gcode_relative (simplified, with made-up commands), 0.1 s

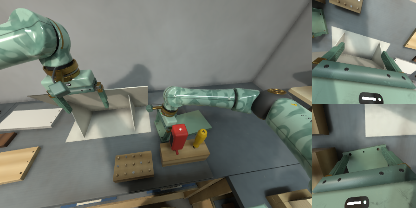R 470 -85 41, -4 23 -97, 99 16 0, 100. L 459 176 255, 1 -1 -100, -4 100 -1, 110. Base. Head -9 45. Camera 165 -12 528, 70 -11 -71, -16 -99 0

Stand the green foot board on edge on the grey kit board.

T1 G91 G1 X-0.5 Y-2.0 Z7.0 A0.0 B0.0 C0.0 S100.0
T2 G91 G1 X-2.7 Y-15.1 Z-6.4 A-1.0 B0.2 C3.9 S102.0
